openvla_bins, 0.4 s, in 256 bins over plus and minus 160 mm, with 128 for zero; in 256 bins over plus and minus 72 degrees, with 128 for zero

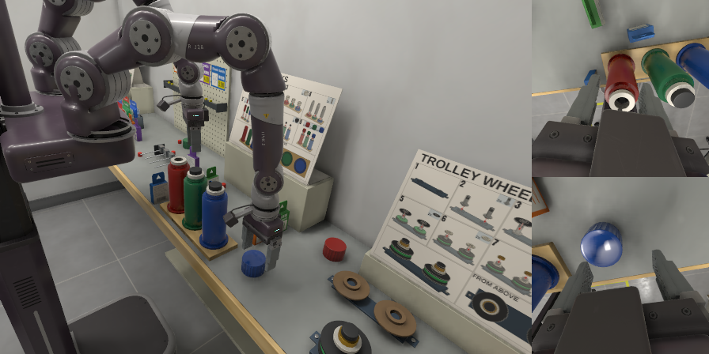R -19 197 742, -11 88 45, 65 41 -64, 84. L -230 -105 930, -7 88 46, 39 45 -80, 56. Base. Camera 598, 10 -88 -46

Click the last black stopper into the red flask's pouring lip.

124 118 147 128 129 128 227 108 103 200 133 106 113 151 128 128 128
